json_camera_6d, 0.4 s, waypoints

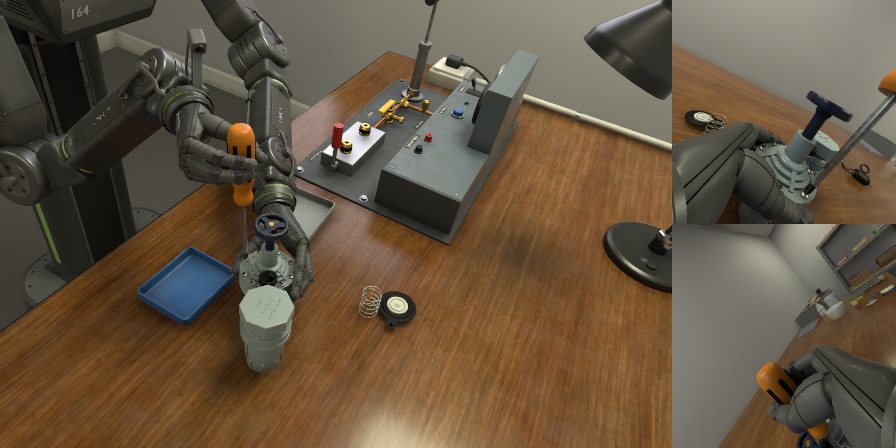R -93 -68 540, 91 40 -13, -36 58 -73, 11, tips 13 27 103, 19 50 104, 5 51 104, -9 36 47, -18 35 43. L -94 73 646, -43 77 -47, -90 -36 24, 71, tips 12 2 104, 18 -87 105, 3 -78 107, -11 -77 103, -23 -77 90. Camera 566, 12 -73 -67
{"right": {"position": [-0.093, -0.068, 0.540], "rotation": [0.214, -0.709, -0.672, -0.357, 0.584, -0.729], "gripper": 0.011, "thumb": [0.013, 0.027, 0.103], "index": [0.019, 0.050, 0.104], "middle": [0.005, 0.051, 0.104], "ring": [-0.009, 0.036, 0.047], "little": [-0.018, 0.035, 0.043]}, "left": {"position": [-0.094, 0.073, 0.646], "rotation": [-0.018, -0.525, -0.851, -0.903, -0.356, 0.239], "gripper": 0.071, "thumb": [0.012, 0.002, 0.104], "index": [0.018, -0.087, 0.105], "middle": [0.003, -0.078, 0.107], "ring": [-0.011, -0.077, 0.103], "little": [-0.023, -0.077, 0.090]}}

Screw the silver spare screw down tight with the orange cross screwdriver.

{"right": {"position": [-0.092, -0.069, 0.539], "rotation": [0.211, -0.711, -0.671, -0.358, 0.583, -0.730], "gripper": 0.016, "thumb": [0.013, 0.024, 0.104], "index": [0.020, 0.054, 0.105], "middle": [0.005, 0.054, 0.105], "ring": [-0.009, 0.036, 0.047], "little": [-0.018, 0.035, 0.043]}, "left": {"position": [-0.094, 0.073, 0.647], "rotation": [-0.010, -0.520, -0.854, -0.903, -0.362, 0.232], "gripper": 0.056, "thumb": [0.014, -0.019, 0.105], "index": [0.016, -0.078, 0.107], "middle": [0.003, -0.065, 0.105], "ring": [-0.010, -0.075, 0.103], "little": [-0.023, -0.077, 0.090]}}
